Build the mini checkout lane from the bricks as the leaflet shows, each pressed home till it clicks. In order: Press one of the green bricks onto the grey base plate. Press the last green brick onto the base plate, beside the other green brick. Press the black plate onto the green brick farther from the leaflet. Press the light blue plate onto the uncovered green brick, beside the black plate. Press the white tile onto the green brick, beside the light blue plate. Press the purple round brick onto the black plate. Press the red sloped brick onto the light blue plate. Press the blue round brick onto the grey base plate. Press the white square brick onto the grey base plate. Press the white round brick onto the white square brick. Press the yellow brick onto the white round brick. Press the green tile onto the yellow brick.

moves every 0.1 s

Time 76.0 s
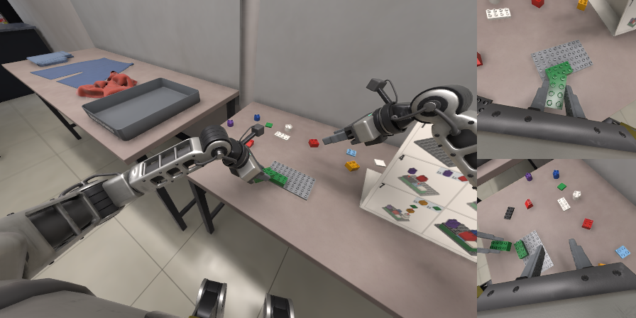C546 R573576344463577553582500558049e616562253 L526598328562577518528500404030e429577294

L519496496500519500500
L519496495500519499500
L519496495500519499500
L519497496500519500500
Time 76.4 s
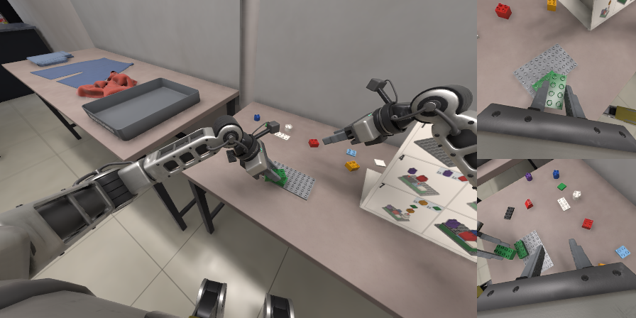C546 R573576344463577553582500558049e616562253 L534597326565576501502500400030e434575298

L518498496500518500500
L518498496500518500500
L518499496500519500500
L518500496500519500500
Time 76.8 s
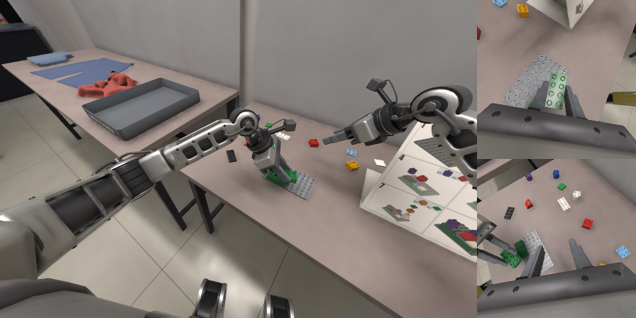C546 R573576344463577553582500558049e616562253 L542596324562576483473500404030e445571302

L517500496501518500500
L516501496501518500500
L515506496500516500500
L512510497500513500500
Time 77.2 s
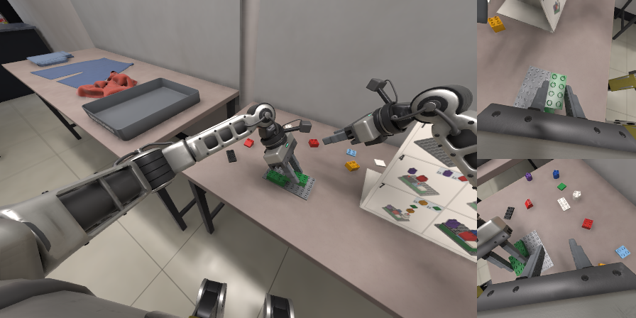C546 R573576344463577553582500558049e616562253 L549597322555576467449500414030e457566304

L507512499500508500500
L502512500
L500508500501501500500
hold
